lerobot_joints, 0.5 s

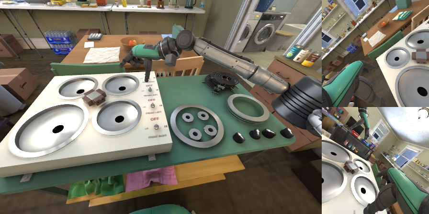R joints 92 39 -72 91 103 -41 -28, 616 8 949, 21 39 -90, 34 83 44, 67, tips 15 -8 124, 16 103 125, 6 45 83, -10 39 78, -20 39 79. L joints 89 82 -47 109 81 -84 25, 517 380 1024, 0 0 -100, -100 0 0, 96, tips 15 12 123, 21 -106 124, 4 -106 125, -13 -107 122, -28 -104 102. Torso joints 156. Base. Head -10 33. Camera 192 -15 1194, 67 -14 -73, -17 -98 4
{"right_j1.pos": 92.2, "right_j2.pos": 39.4, "right_j3.pos": -71.6, "right_j4.pos": 90.6, "right_j5.pos": 103.4, "right_j6.pos": -41.1, "right_j7.pos": -27.6, "right_grip.pos": 69, "right_thumb_x.pos": 14.9, "right_thumb_y.pos": -7.7, "right_thumb_z.pos": 124.2, "right_index_x.pos": 16.0, "right_index_y.pos": 102.8, "right_index_z.pos": 124.7, "right_middle_x.pos": 6.1, "right_middle_y.pos": 44.9, "right_middle_z.pos": 82.8, "right_ring_x.pos": -9.8, "right_ring_y.pos": 38.8, "right_ring_z.pos": 77.7, "right_little_x.pos": -20.4, "right_little_y.pos": 38.7, "right_little_z.pos": 78.8, "left_j1.pos": 89.2, "left_j2.pos": 82.1, "left_j3.pos": -47.2, "left_j4.pos": 109.4, "left_j5.pos": 81.3, "left_j6.pos": -84.0, "left_j7.pos": 25.2, "left_grip.pos": 100, "left_thumb_x.pos": 15.0, "left_thumb_y.pos": 12.0, "left_thumb_z.pos": 123.1, "left_index_x.pos": 21.1, "left_index_y.pos": -105.7, "left_index_z.pos": 124.2, "left_middle_x.pos": 4.0, "left_middle_y.pos": -106.2, "left_middle_z.pos": 125.3, "left_ring_x.pos": -12.5, "left_ring_y.pos": -106.9, "left_ring_z.pos": 121.5, "left_little_x.pos": -28.1, "left_little_y.pos": -104.4, "left_little_z.pos": 102.2, "t1.pos": 155.6, "forward.pos": 0.0, "left.pos": 0.0, "turn_left.pos": 0.0, "pan.pos": -9.9, "tilt.pos": 33.0}

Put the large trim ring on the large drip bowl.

{"right_j1.pos": 91.9, "right_j2.pos": 40.9, "right_j3.pos": -71.3, "right_j4.pos": 91.9, "right_j5.pos": 103.6, "right_j6.pos": -41.9, "right_j7.pos": -28.0, "right_grip.pos": 62, "right_thumb_x.pos": 14.8, "right_thumb_y.pos": -1.4, "right_thumb_z.pos": 124.1, "right_index_x.pos": 15.3, "right_index_y.pos": 96.9, "right_index_z.pos": 124.8, "right_middle_x.pos": 6.1, "right_middle_y.pos": 43.8, "right_middle_z.pos": 74.1, "right_ring_x.pos": -10.0, "right_ring_y.pos": 40.1, "right_ring_z.pos": 66.0, "right_little_x.pos": -20.8, "right_little_y.pos": 38.9, "right_little_z.pos": 60.0, "left_j1.pos": 89.2, "left_j2.pos": 82.1, "left_j3.pos": -47.2, "left_j4.pos": 109.5, "left_j5.pos": 81.3, "left_j6.pos": -84.0, "left_j7.pos": 25.3, "left_grip.pos": 100, "left_thumb_x.pos": 15.0, "left_thumb_y.pos": 12.0, "left_thumb_z.pos": 123.1, "left_index_x.pos": 21.1, "left_index_y.pos": -105.7, "left_index_z.pos": 124.2, "left_middle_x.pos": 4.0, "left_middle_y.pos": -106.2, "left_middle_z.pos": 125.3, "left_ring_x.pos": -12.5, "left_ring_y.pos": -106.9, "left_ring_z.pos": 121.5, "left_little_x.pos": -28.1, "left_little_y.pos": -104.4, "left_little_z.pos": 102.2, "t1.pos": 155.6, "forward.pos": 0.1, "left.pos": 0.1, "turn_left.pos": 0.0, "pan.pos": -9.9, "tilt.pos": 32.9}
